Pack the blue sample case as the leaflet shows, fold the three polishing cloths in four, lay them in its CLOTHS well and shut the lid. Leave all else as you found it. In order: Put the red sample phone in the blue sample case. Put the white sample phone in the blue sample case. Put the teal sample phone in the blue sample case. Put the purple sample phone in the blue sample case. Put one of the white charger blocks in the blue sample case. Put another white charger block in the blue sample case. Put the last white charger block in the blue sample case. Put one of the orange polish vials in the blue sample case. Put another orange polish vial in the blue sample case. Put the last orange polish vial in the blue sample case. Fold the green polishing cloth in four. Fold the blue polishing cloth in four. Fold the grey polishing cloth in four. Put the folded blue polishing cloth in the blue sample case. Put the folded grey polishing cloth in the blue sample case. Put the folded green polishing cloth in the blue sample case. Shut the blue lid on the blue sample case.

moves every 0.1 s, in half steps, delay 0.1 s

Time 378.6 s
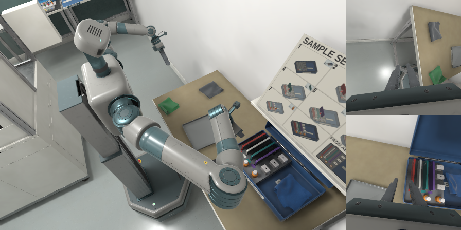C550 R542733402541589520545500411041e509653303 L447741573530590467536457417023e346656584

R456508612
R456508612
R456506612
R456506612500498500500e555516633
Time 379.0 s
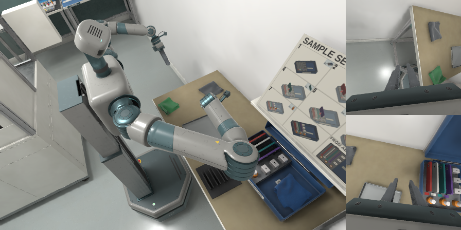C550 R534735421540589520546500411041e523655324 L447741573530589467536457417023e346656584

R456508610e547514635
R456508610502496502500e537510632
R456508610
R458506612
